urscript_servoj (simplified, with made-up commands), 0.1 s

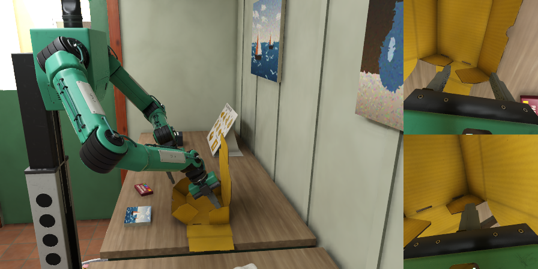R joints 36 47 -73 95 22 -53 -25, 586 -279 86, 51 0 -86, 86 -2 51, 0. L joints 41 10 -86 95 21 -86 -7, 462 -67 112, 35 0 -94, -94 2 -35, 80. Torso joints 870. Base. Camera 433 -1350 668, 9 96 -27, 100 -9 -1
right: servoj([0.6281, 0.8181, -1.2657, 1.6613, 0.3909, -0.9301, -0.4430])
right: rq_move(255)
left: servoj([0.7114, 0.1749, -1.4932, 1.6522, 0.3638, -1.5047, -0.1242])
left: rq_move(69)
set_torso([0.870])
set_base([0.000, 0.000, 0.0000])

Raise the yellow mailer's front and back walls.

right: servoj([0.6264, 0.8066, -1.2709, 1.6314, 0.3970, -0.9145, -0.4513])
left: servoj([0.7166, 0.2309, -1.4768, 1.6557, 0.3962, -1.4668, -0.1610])
set_base([0.000, 0.000, 0.0002])
